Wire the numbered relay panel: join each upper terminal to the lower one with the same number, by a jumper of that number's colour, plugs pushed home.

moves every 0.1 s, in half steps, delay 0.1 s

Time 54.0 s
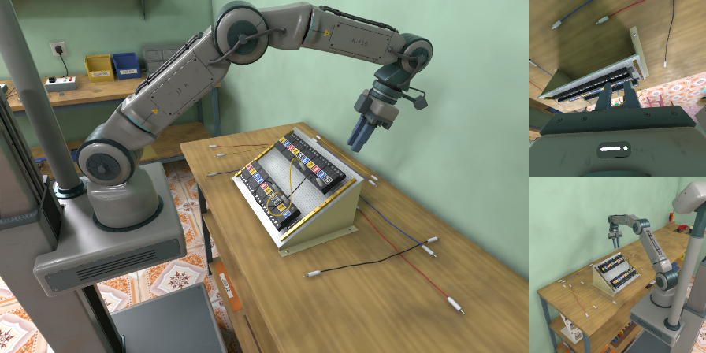C533 R559588414469595499502500400022e490522404

R597530439489560452500
R592546439484560452500
R585558443479560455500
R579570444475560456500
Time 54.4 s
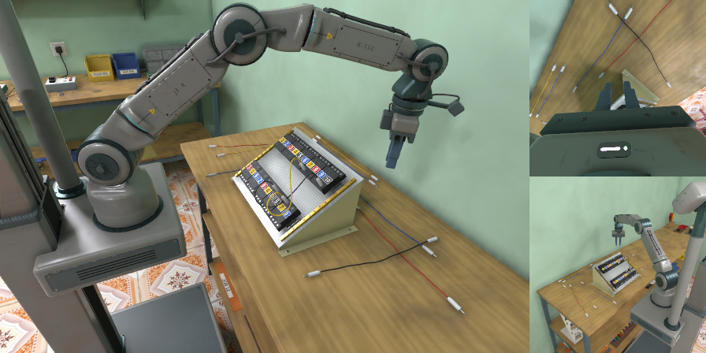C533 R579593402502600499462500407022e491522402

R572580447471558461500
R564590449468556465500
R557594453467552470500
R550596457467546474500
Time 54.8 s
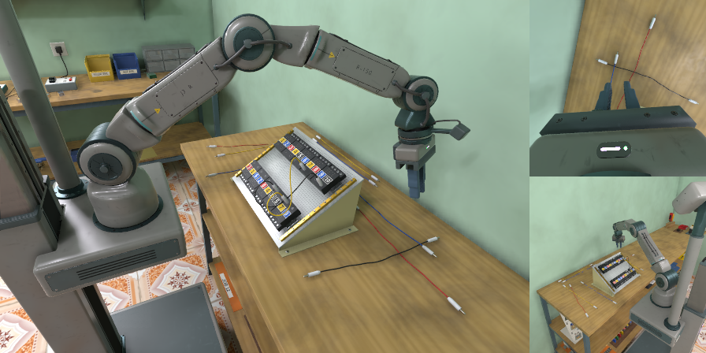C533 R594608391524594476429500430022e495529410

R543590462472538481500
R536582470479528486500
R527564477487516493500
R516544487494508496500
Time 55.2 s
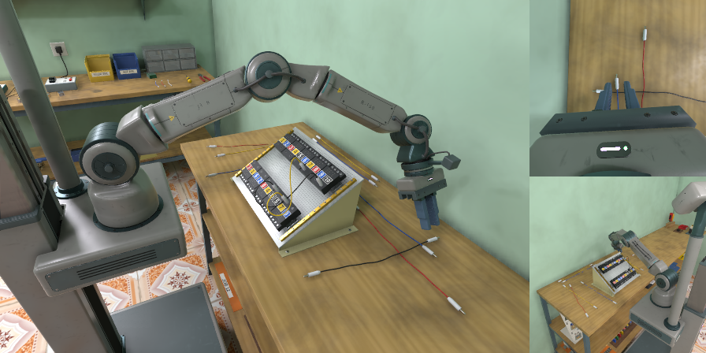C533 R603626383526584452412500452022e504549419

R508522494
hold
hold
hold
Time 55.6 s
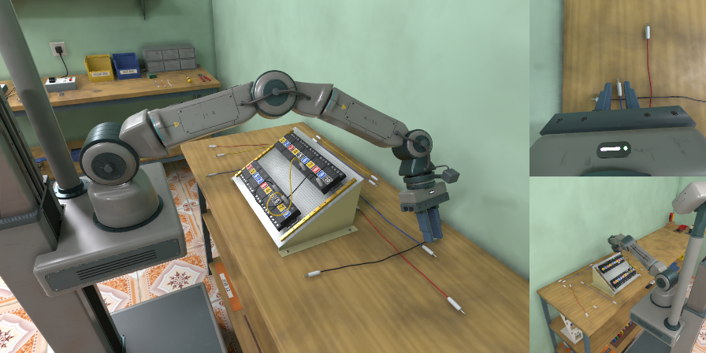C533 R605632381526582449410500455022e507556419

R499520498500496500500
R498538496501494502500
R496546497
R500536500501498502500
